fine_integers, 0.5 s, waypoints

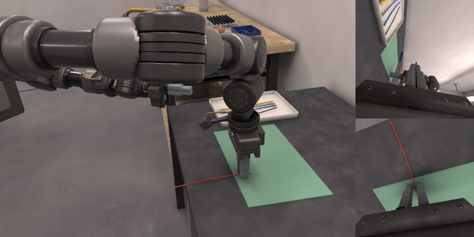R 390 -631 14, 0 0 -100, 75 67 0, 14. L 524 -376 124, 26 -97 0, 0 0 100, 1. Camera -179 -920 494, 68 57 -46, 61 -79 -8
38950,-63099,1402,12829,28663,-23,1376,52416,-37644,12436,15593,2048,2079,75

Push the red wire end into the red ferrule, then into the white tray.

38955,-63129,1290,12835,28661,-10,0,52437,-37674,12421,15591,2046,2080,47
